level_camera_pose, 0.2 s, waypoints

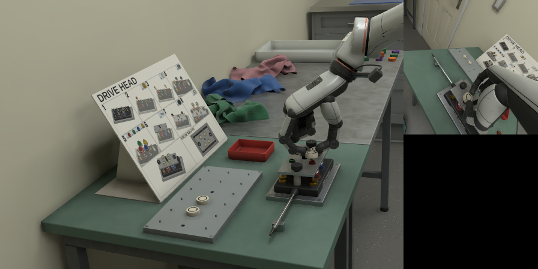R 208 509 1171, -1 100 0, -100 -1 -1, 9, tips 24 45 155, 27 87 157, 9 64 89, -14 61 80, -31 59 72. Base. Camera 599, -3 35 94, 100 9 0
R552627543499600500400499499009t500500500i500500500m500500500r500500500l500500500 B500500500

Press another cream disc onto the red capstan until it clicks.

R552629543501600500400501499000t503519491i501483491l501500500
